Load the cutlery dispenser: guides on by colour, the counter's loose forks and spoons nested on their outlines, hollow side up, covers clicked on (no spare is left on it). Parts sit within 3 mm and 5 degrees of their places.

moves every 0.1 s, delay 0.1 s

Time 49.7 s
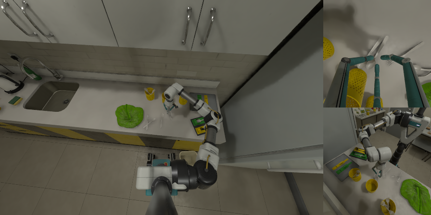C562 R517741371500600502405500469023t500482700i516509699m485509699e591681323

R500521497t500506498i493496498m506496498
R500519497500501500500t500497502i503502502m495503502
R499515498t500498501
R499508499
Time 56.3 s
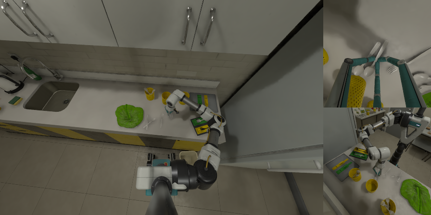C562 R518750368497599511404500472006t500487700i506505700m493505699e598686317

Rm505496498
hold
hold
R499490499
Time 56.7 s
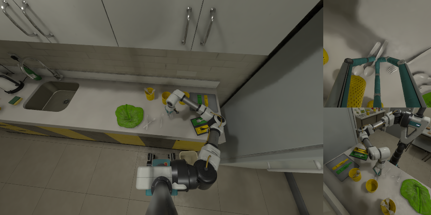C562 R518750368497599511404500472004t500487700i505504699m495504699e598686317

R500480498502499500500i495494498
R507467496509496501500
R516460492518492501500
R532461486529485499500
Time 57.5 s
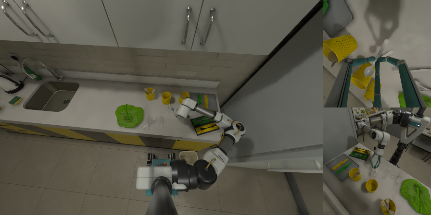C561 R535731365494586550416523451004t500487700i505504700m495504699e620677302

R565488483504471472500e539470446
R566491483499472471500
R567493482497472470500
R567496482495472470500
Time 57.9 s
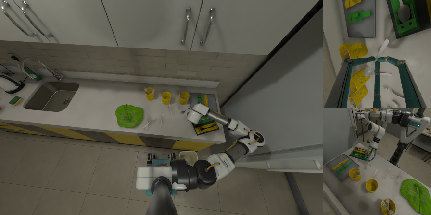C562 R555728360503583555444547432004t500487700i505504700m495504699e634668283

R567498483493471471500
R567500484487470475500
R567503486480470481500
R562504490471471493500
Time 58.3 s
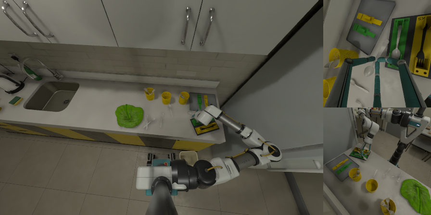C561 R582728354513586549492550414004t500487700i505504700m495504699e641662266

R554506495464474504500
R541507498463478513500
R530510500467482517500t500507497i496493497m503496498
R517512500478488514500
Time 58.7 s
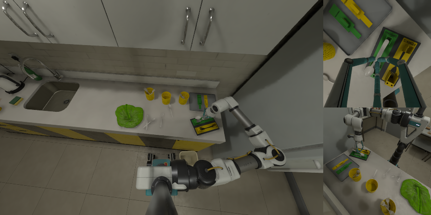C561 R599731350499599513519513403004t500487700i505504699m495504699e642661261

R509512499488494508500
R502509498
hold
R499501499
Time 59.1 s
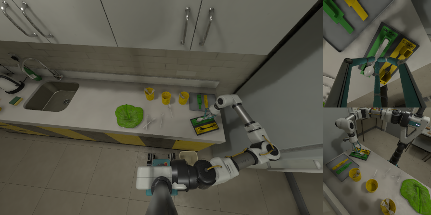C561 R602735348488599497526500403004t500487699i505503699m494504699e640663266

hold
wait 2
R499502499500501501500
R499505499500502501500
R499511499500503501500
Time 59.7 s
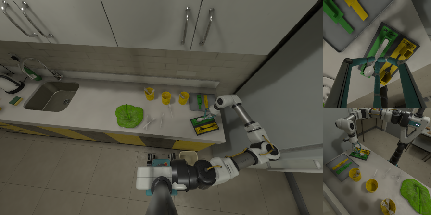C561 R602736348488599497526501403004t500487699i505503699m494504699e640663266

R499514499
R499515499i496494498m503495499
R499514499
R499511499
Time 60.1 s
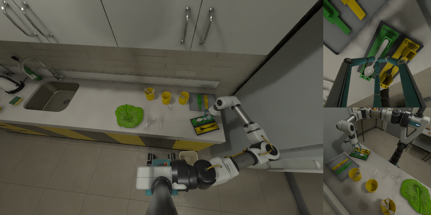C561 R602740348487599498523501403004t500487699i505503699m494504699e640664266

R499509499
R499507499
R499505499
R499503499
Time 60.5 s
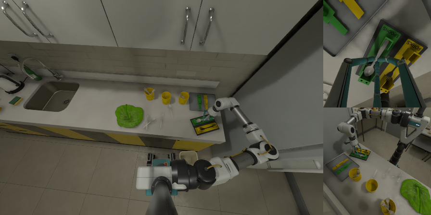C561 R602744349487599498523501403004t500487699i505504699m494504700e640665266

Re500498500
hold
hold
hold
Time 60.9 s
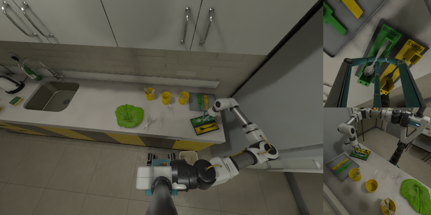C561 R602746349487599498523501403004t500487699i505503699m494503700e640665266

R499499499
hold
hold
Rt500507498i496495498m503495498
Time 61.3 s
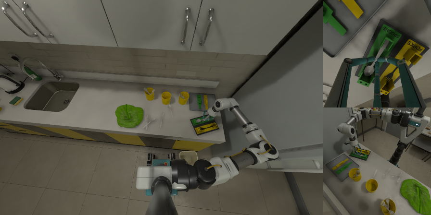C561 R602746349487599498523501403004t500487699i505504699m494503700e640665266

Rt500503499i498498499m501498499
Rt500499500i501500500m499500500
Rt500499500i501500500m499501500
Rt500499500i502501500m498501500
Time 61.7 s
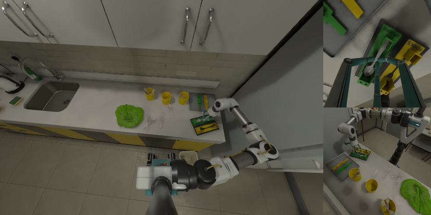C561 R602746349487599498523501403006t500486699i506504699m494504700e640665266

Rt500498500i502501500m498501500
Rt500496500i504502500m496502500
Rt500493500i509505500m491505500
Rt500496500
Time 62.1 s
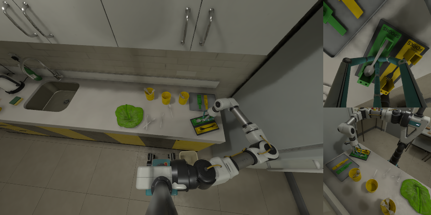C561 R602746349487599498523501403012t500483700i508505699m491505700e640665266

Rt500499500i506503500
Rt500502500
hold
hold
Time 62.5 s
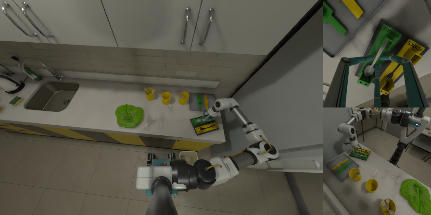C561 R602746349487599498523501403026t500480700i517510699m483510700e640665266

R499490499
R498481499502500500500
R491472497508500495500
R483469495516500490500
R467473492527500483500
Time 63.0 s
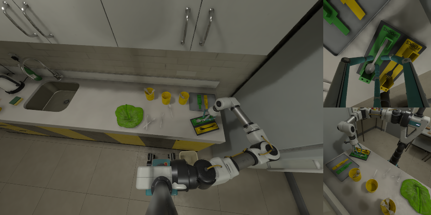C562 R602742349488599500523503403026t500481700i517510699m483510700e641664265

R453480491535500479500
R438486491537499482500
R430489494532498489500
R427492496522496498500
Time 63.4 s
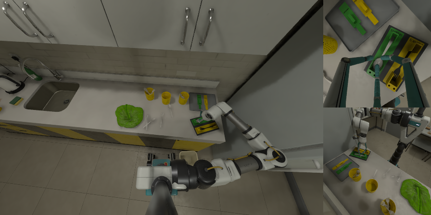C561 R590734349510593535527531409026t500481700i517510699m483510700e642661259

R428494497511496504500e488511539
R429495498504495507500e484511545
R429496498501495508500e482509548
R429498498500494508500
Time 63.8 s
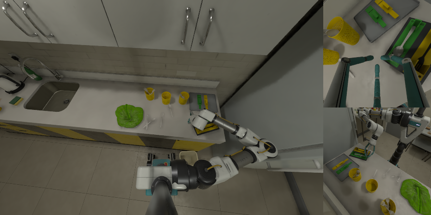C561 R566731349508584553530549418026t500481700i517510699m483510700e639664272

R429499498500495509500
R429500498500495509500
R429501499499495509500
R429502499498494508500e463517545
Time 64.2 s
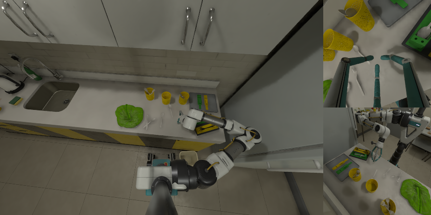C561 R544731349498585553530551420026t500481700i517510699m483510700e630669290

R429504500494495506500e457514548
R429506502486496502500e442509555
R429507504478497496500e428507560
R435510505472498490500
